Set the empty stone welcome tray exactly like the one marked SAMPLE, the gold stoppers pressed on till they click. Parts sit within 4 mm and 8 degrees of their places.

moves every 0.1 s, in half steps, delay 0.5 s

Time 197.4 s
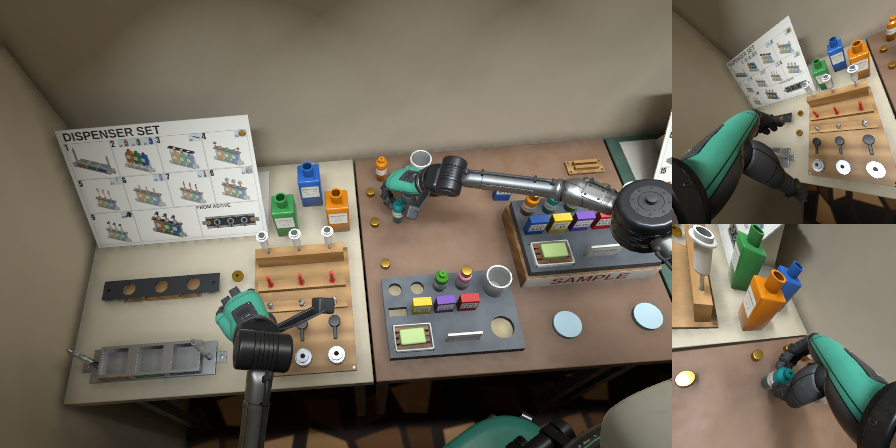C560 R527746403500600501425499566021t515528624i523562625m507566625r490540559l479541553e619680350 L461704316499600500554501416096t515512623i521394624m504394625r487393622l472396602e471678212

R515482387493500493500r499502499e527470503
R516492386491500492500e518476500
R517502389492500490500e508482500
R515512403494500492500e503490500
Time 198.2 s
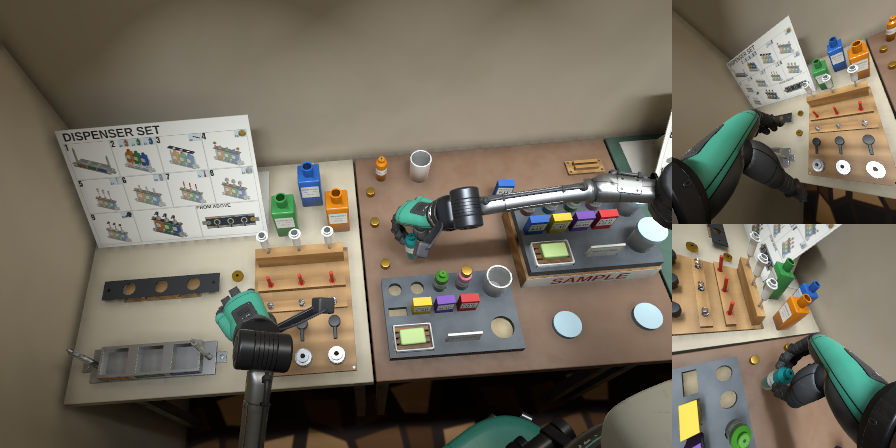C560 R531734370506600494426509567020t515528624i523562625m507566625r490543556l478542551e630667352 L461704316499600500554501416096t515512623i521394624m504394625r487393622l472396602e471678212

hold
R500506500
hold
hold
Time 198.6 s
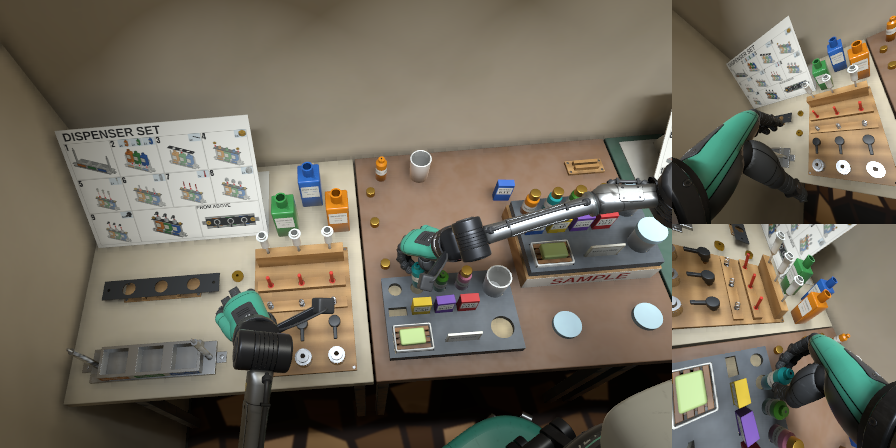C560 R533738357509599491426512567020t515528624i523562625m507566625r490543556l478542551e630666352 L460704316499600500554501416096t515512623i521394624m504394625r487393622l472396602e471678212

hold
hold
R500504500
R500510500500500503500
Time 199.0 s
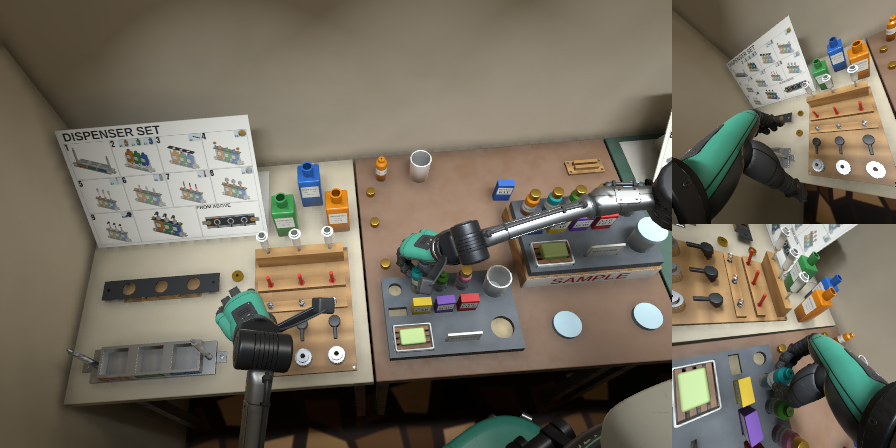C560 R533740356510599491426513566020t515528624i523562625m507566625r490543556l478542551e629667352 L461704316499600500554501416096t515512623i521394624m504394625r487393622l472396602e471678212

R500512500502500504500
R501514501
R500510500
R499508501
R496504502
R496504504
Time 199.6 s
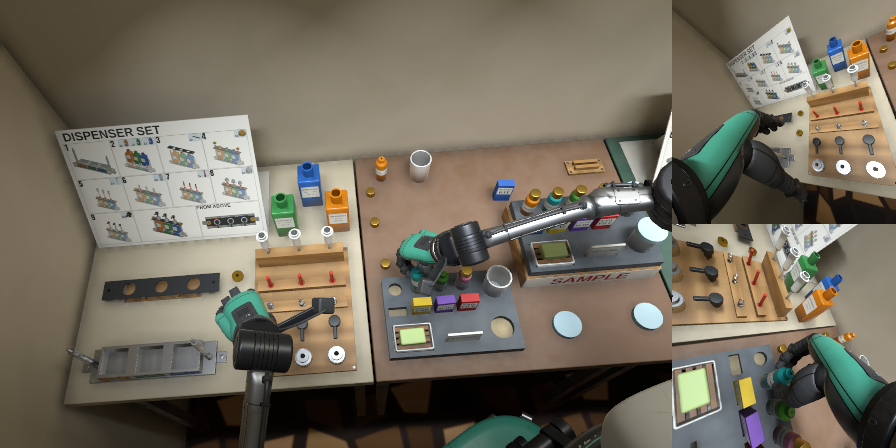C560 R533741356509599491426513566020t515528624i523562625m507566625r490543556l478542551e629668352 L460704316499600500554501416096t515512623i521394624m504394625r487393622l472396602e471678212

R497502503500500503500
R500504500502500504500
R503506497505500507500
R505510497507502507500
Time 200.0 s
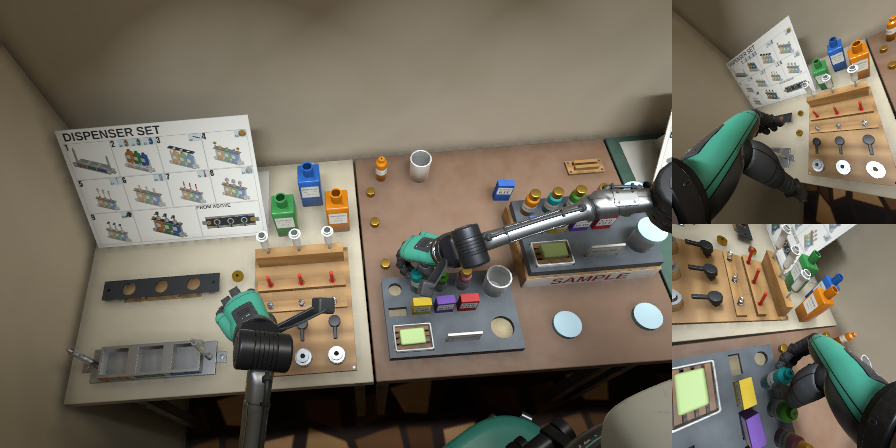C560 R533742356508599492426512566020t515528624i523562625m507566625r490543556l478542551e629669352 L461704316499600500554501416096t515512623i521394624m504394625r487393622l472396602e471678212

R508510494509500508500
R508512494508500510500
R507512493508500510500
R505512494506500508500
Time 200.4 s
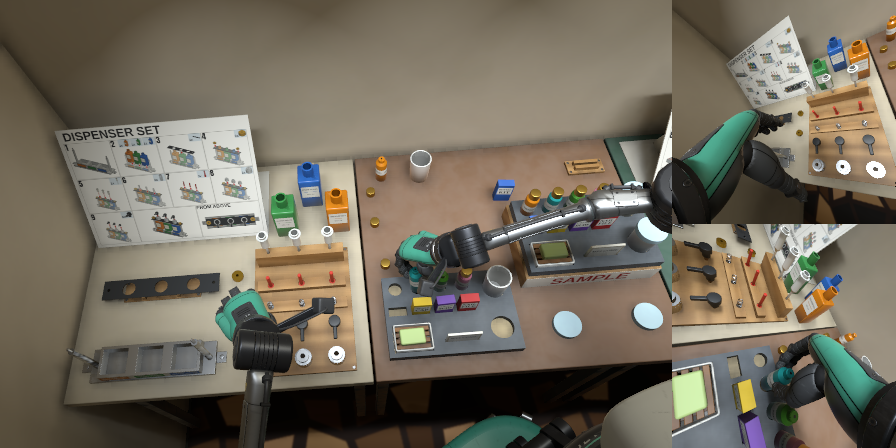C560 R532743357506599492425510566021t515529624i523562625m507566625r490543556l478542551e630670352 L461704316499600500554501416096t515512623i521394624m504394625r487393622l472396602e471678212

R504508496506500505500
R503508497t502512497m499493497
hold
hold
